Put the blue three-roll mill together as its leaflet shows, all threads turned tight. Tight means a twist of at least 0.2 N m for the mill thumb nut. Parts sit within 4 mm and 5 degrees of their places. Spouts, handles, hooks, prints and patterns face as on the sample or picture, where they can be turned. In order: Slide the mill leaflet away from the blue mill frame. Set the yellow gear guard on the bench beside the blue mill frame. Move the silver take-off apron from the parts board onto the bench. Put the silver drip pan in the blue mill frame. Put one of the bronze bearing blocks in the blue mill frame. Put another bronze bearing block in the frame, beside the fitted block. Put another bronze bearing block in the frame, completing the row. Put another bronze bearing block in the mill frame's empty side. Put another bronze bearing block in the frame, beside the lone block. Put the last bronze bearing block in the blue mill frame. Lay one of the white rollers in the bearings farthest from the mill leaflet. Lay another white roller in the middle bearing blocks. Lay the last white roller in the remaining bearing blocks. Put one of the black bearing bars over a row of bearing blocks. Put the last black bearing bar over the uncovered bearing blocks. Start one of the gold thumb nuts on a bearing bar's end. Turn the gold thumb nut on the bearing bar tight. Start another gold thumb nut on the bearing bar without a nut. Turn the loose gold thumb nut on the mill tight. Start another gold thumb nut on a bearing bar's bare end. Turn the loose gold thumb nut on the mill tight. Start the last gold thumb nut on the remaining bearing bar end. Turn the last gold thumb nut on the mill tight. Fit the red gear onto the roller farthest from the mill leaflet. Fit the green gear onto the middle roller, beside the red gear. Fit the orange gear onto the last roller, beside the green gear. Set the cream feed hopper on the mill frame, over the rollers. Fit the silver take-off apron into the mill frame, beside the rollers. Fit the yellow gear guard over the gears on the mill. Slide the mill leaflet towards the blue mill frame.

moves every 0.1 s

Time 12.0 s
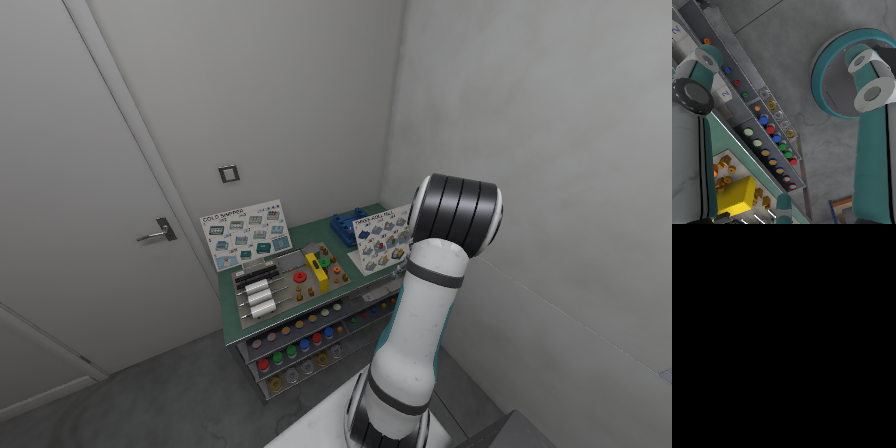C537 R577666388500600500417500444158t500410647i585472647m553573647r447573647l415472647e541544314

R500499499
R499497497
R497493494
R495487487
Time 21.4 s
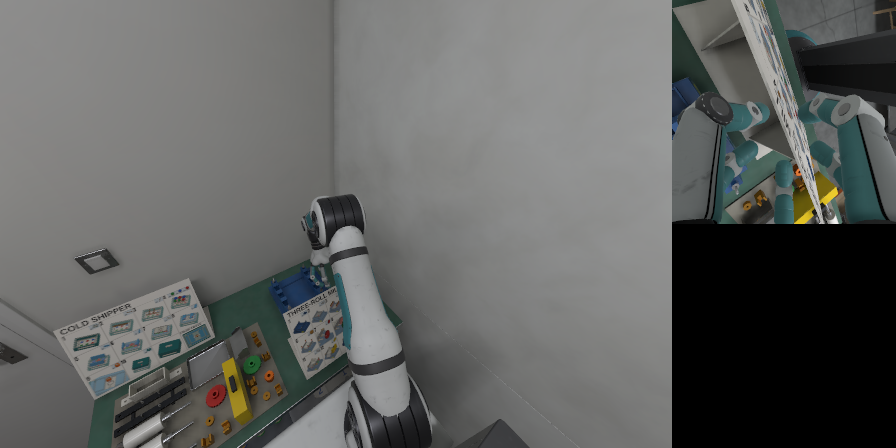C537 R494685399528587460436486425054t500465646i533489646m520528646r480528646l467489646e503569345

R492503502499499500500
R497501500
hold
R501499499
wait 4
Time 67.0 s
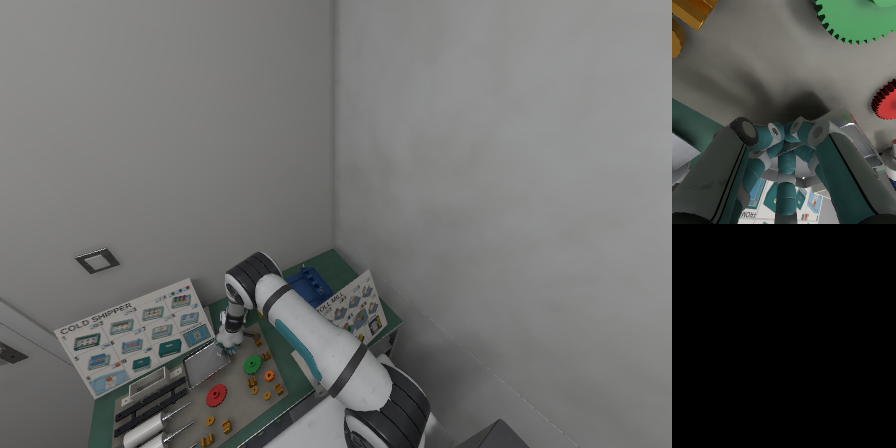C537 R389743358463592488427464443015t500489646i510497646m509515647r492516647l491498649e458600331

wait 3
Rt500503498l505506497
hold
R503496500500501501500i498505498
R505493502500503502500
R507486504499505503500
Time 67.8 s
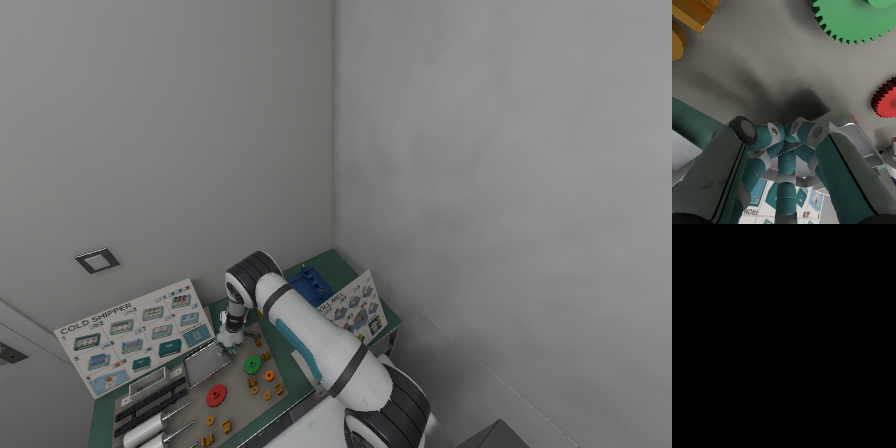C537 R390742358462592489426463444015t500489646i510497646m509515647r492516647l492498649e458598331

R512476506499509505500
R516467509500513506500
R519461510501515506500
R521457511501516505500
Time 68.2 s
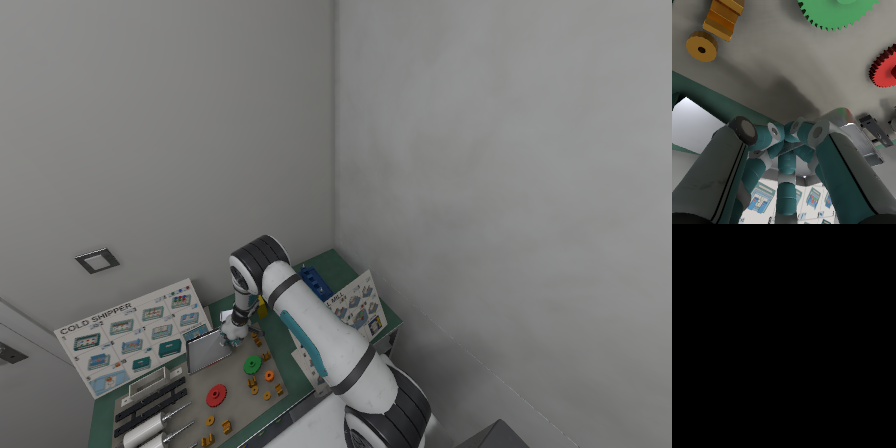C537 R396729362454589497420457458015t500489646i510497646m509515647r492516648l492498649e465585330

R521454512502517505500
R522454514502517504500
R524456514502517503500
R526463515501517502500t500502498
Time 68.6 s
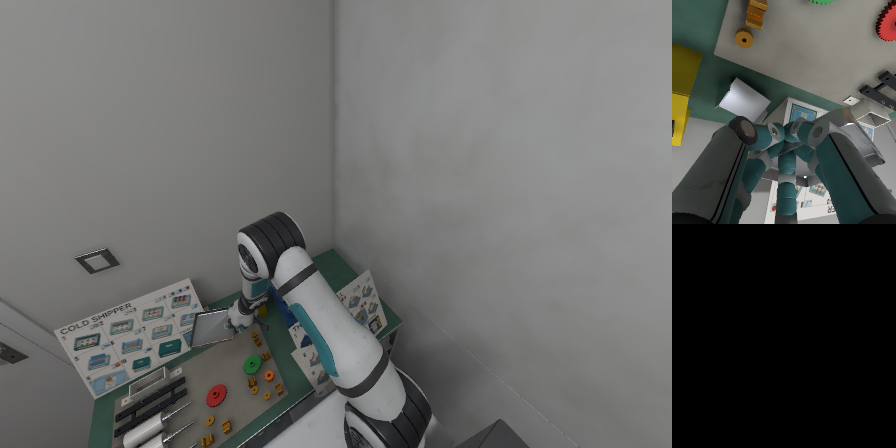C537 R405709369450586513414453478015t500489646i510497646m509515647r492516648l492498649e475567325

R529473518500518501500
R532483521499518500500
R534492523498518499500
R536498524497518499500
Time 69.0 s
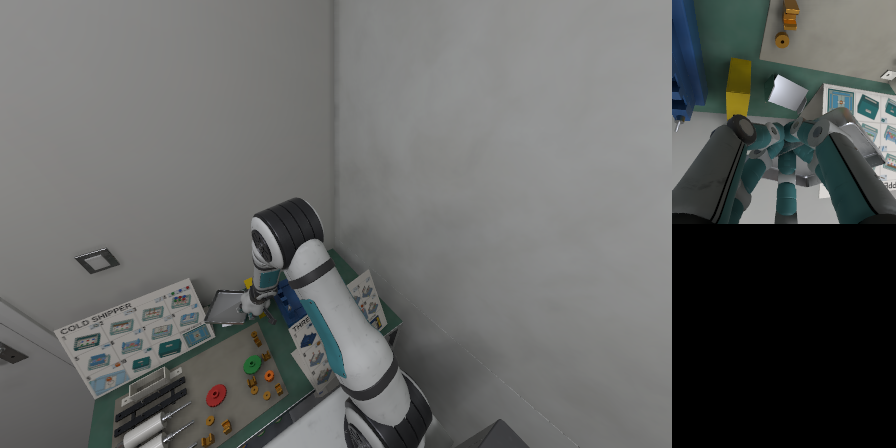C537 R418701378456586525411454503015t500489645i510497646m509515647r492516648l492498649e483560324

R537499524497518499500
R537498525497519499500
R537498524498519499500
R536501524498518499500
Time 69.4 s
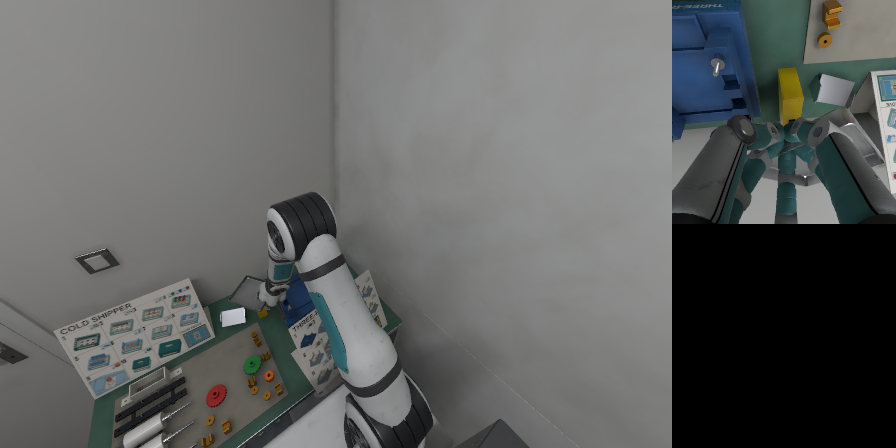C537 R435701390466588532415456531015t500489645i510497646m509515647r492517648l492498649e489559327

R535505523497518499500l505505496
R533511523497518499500
R531518522497518499500
R530525521496518498500
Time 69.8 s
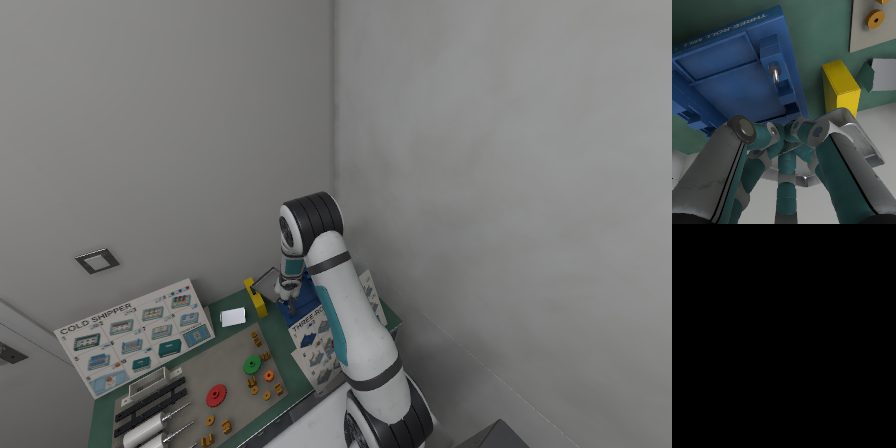C537 R449707400477591535427460555015t500489645i510497646m509515647r492516648l492498649e491563334

R529528521497518498500l505505497
R527529519497517498500
R523527516498514499500
R516522511499510499500
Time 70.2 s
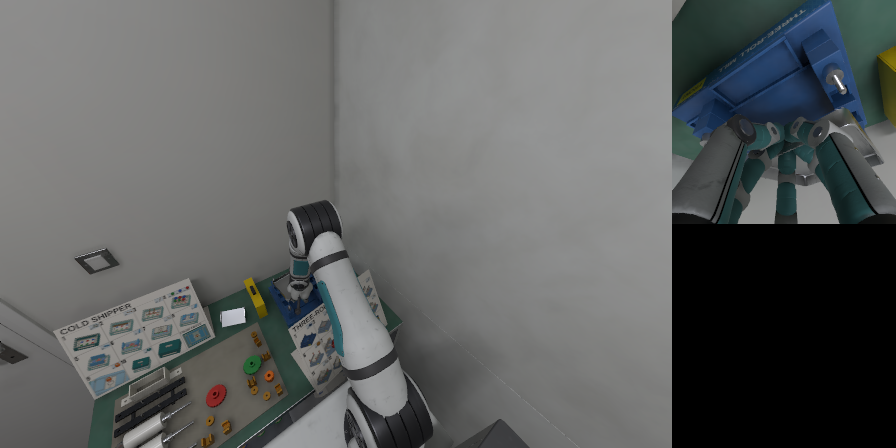C537 R461721408489593535442466574015t500489645i510497646m509515647r492517648l492498649e491573343

R509514506500505500500
R504506503500502500500i498505498
hold
hold
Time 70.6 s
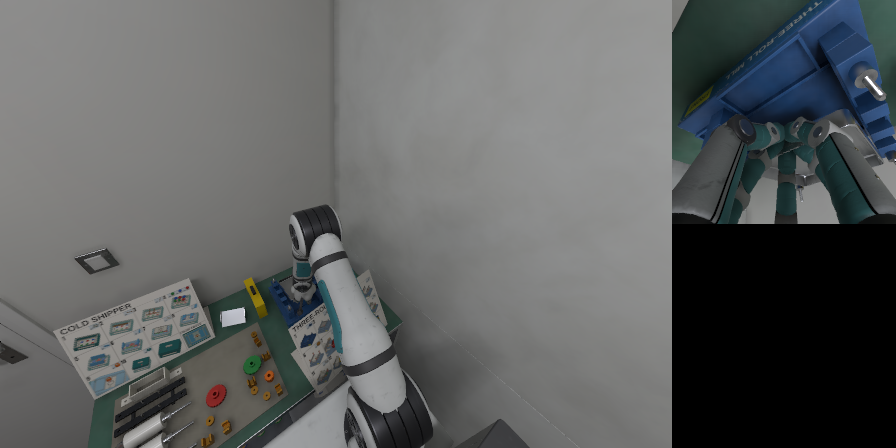C537 R464726410491594534445467577015t500489645i510497646m509515647r492517648l492498649e491577346

R500498500
hold
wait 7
Rt500503499
hold
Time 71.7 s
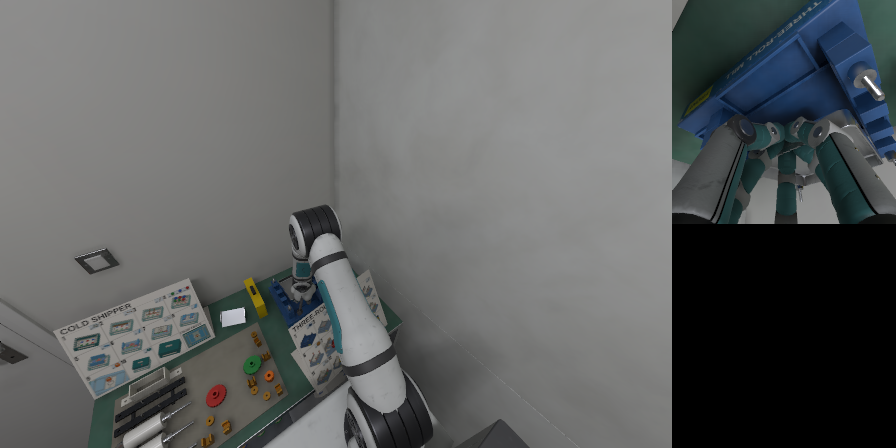C537 R464726410491594534445467577015t500489645i510497646m509515647r492517648l492498649e491577346

R501499499502501500500
R500501499503502500500
R500504498504503500500
R500506498504503500500
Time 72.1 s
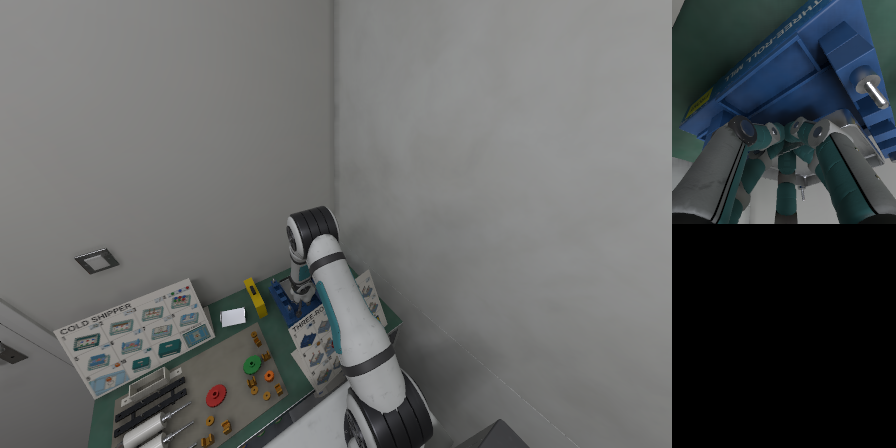C537 R464727409493592538448464577015t500489645i510497646m509515647r492517648l492498649e490578346

R499509499
R499511500501500501500
R500511500501500501500
R501511500
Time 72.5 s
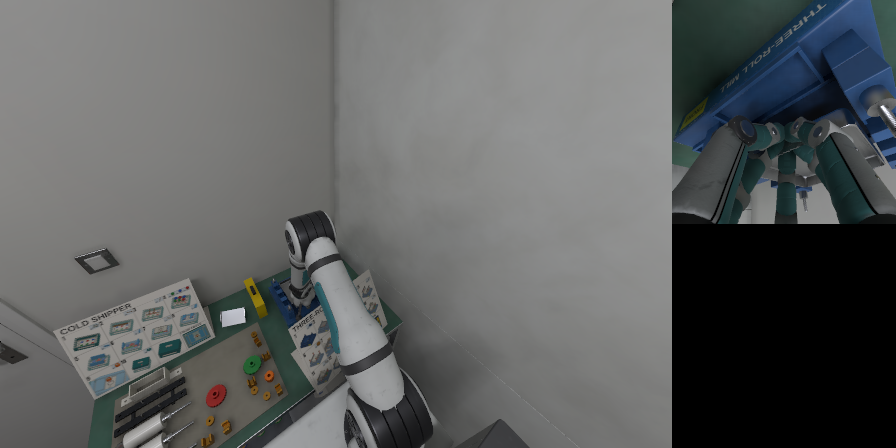C537 R463733409493592539448463577015t500489645i510497646m509515647r492517648l492498649e488582347

R501511500
R501512500
R501511500
R501508500
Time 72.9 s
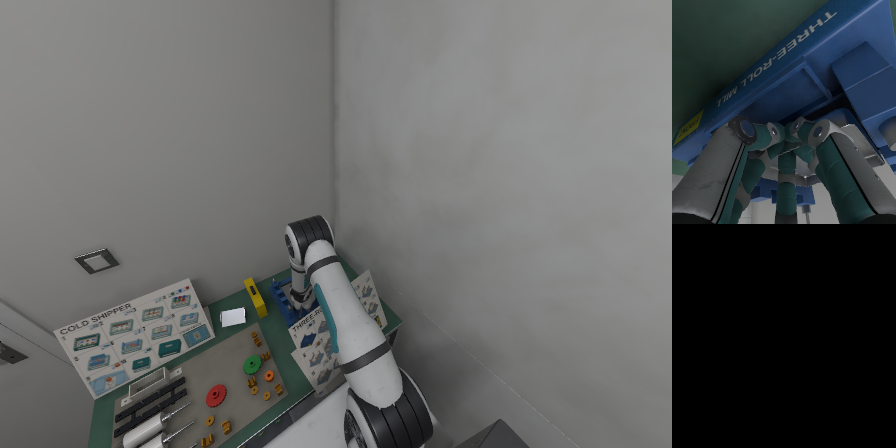C537 R463739409493592540448463577015t500489645i510497646m509515647r492517648l492498649e487587350

R501505500
R500502499
R500500499
hold
Rt500502499
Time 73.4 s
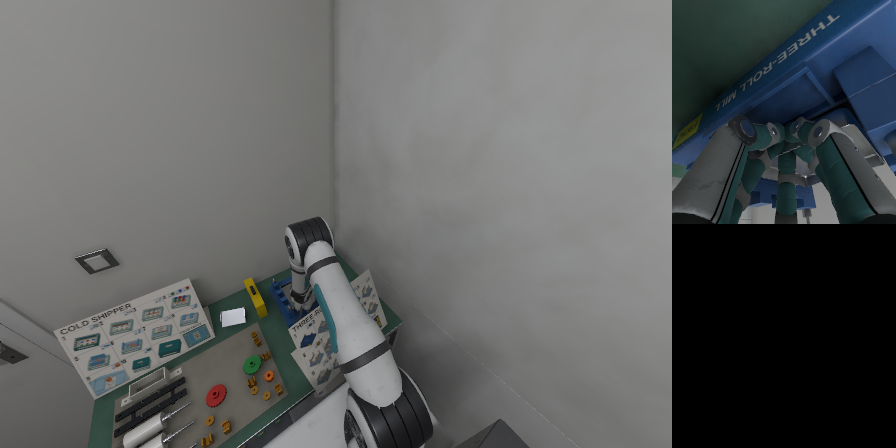C537 R463740409493592540448463577015t500489645i510497646m509515647r492517648l492499649e486588350

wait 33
Rl504505497
hold
hold
Rt500501499i500505499m498494497l503505498
Rt500494500i506503500m501497498r499496498l495502499
Rt500487500i514500501m504502499r496500499l486499499
Rt500485500i516499501m505503499r495502499l480497501
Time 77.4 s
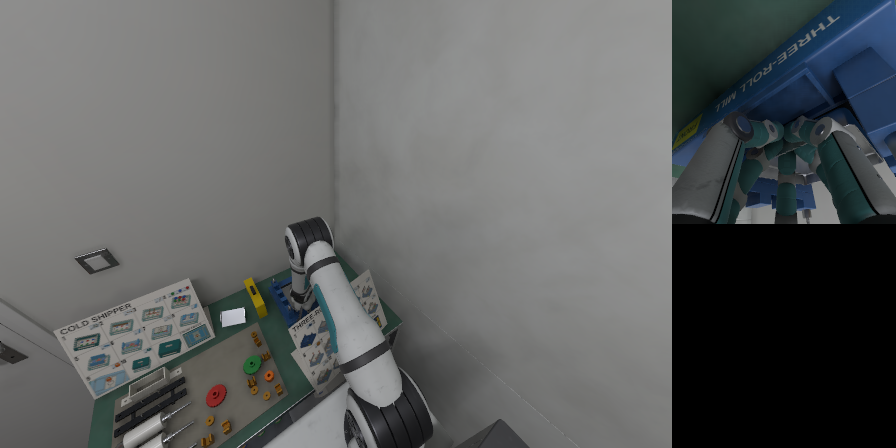C537 R463740409493592540448463577018t500486645i511497646m509516647r492517648l491498648e486588350

Rt500490501i516498502m505503500r494502499l484496499
Rt500496501i513497503l492496499
R501499499t500500501i510496503m501501500r498501500l499498499
R500496499i508496503l501499500
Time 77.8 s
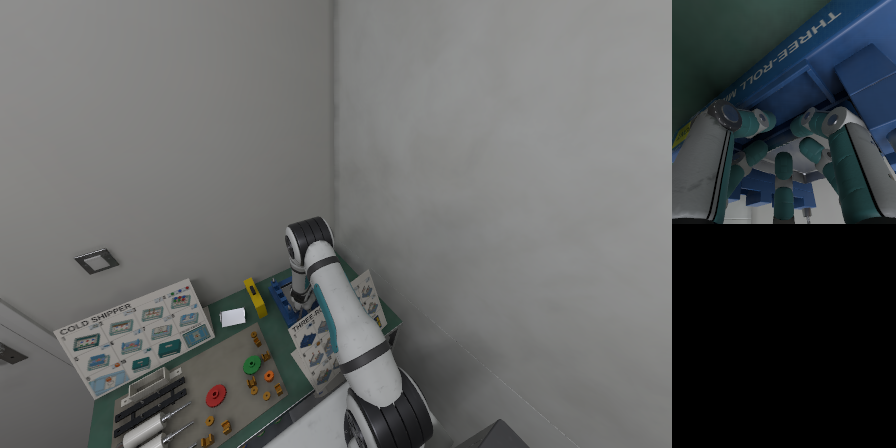C537 R463739410493591540448462577033t500474646i521495645m514519647r486519646l475494647e486588350

R500490498t500496500i514493503m503505500r497504500l497498500
R500481498i513494502
R496472498500499501500i513495501l497498500
R491467499501498502500i505499500r499502500
